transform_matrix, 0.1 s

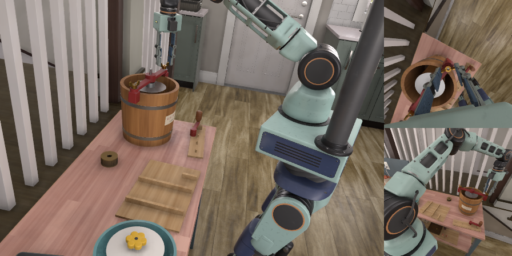R 640 -137 287, 1 -1 -100, -42 -91 0, 41. Base. Camera -119 916 685, 43 -77 -47, -84 -54 11
matrix: 0.907 -0.420 0.006 0.640 -0.420 -0.907 -0.008 -0.137 0.009 0.005 -1.000 0.287; gripper: 0.041
base: 0.000 0.000 0.000

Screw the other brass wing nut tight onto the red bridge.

matrix: 0.992 -0.123 0.002 0.640 -0.123 -0.992 0.002 -0.135 0.001 -0.003 -1.000 0.285; gripper: 0.056
